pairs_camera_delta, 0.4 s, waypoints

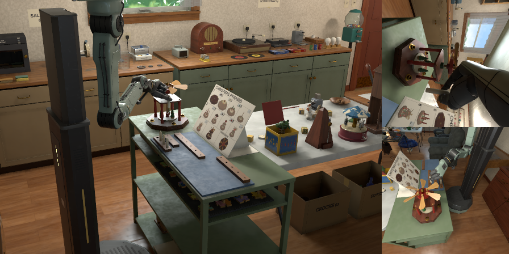R -124 -164 2372, 78 43 46, -26 -45 86, 0, tips 19 42 148, 22 69 150, 8 54 76, -13 52 68. Base. Camera 1772, 1 -92 -38

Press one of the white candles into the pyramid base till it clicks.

position x=+4 y=+0 z=+19 rotation rx=+1.0 ry=-12.5 rz=-5.3 grip=-1 thumb thumb_x=+2 thumb_y=+11 thumb_z=-4 index index_x=+2 index_y=-11 index_z=-4 middle middle_x=+0 middle_y=-1 middle_z=+0 ring ring_x=+0 ring_y=+0 ring_z=+0 | base forward=+0 left=+0 turn_left=+0.0
